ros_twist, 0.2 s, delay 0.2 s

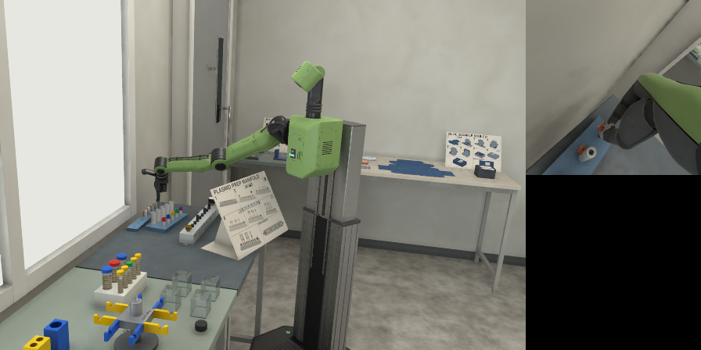R 410 -698 64, 2 -2 -100, -49 -87 0, 0, tips 15 36 124, 16 58 125, 6 44 67, -10 41 59. Base. Camera 1397 1396 803, -60 -76 -25, -79 61 6

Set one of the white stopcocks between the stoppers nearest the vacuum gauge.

twist: {linear: {x: 0.012, y: 0.036, z: 0.049}, angular: {x: -0.27, y: 0.13, z: 0.50}}
gripper: {position: 0.000}
thumb: {thumb_x: 0.000, thumb_y: 0.000, thumb_z: 0.000}
index: {index_x: 0.000, index_y: 0.000, index_z: 0.000}
middle: {middle_x: 0.000, middle_y: 0.000, middle_z: -0.007}
ring: {ring_x: 0.000, ring_y: 0.000, ring_z: 0.000}
cmd_vel: {linear: {x: 0.000, y: 0.000}, angular: {z: 0.00}}
